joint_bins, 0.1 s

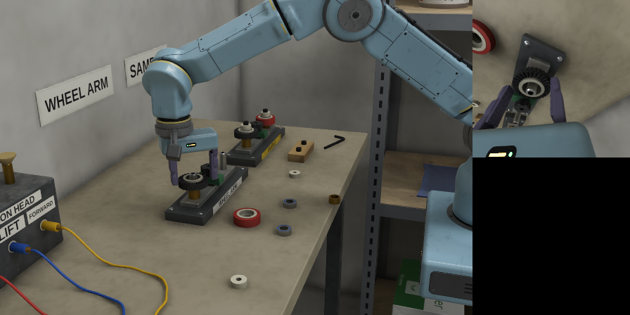R joints -30 46 -11 71 -12 74 50, 631 254 928, 0 0 -100, 79 61 0, 64. Torso joints 467. Camera 190 1119 1337, 33 -87 -36, -94 -34 -3

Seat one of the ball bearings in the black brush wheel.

128 126 127 126 126 134 126 228 128
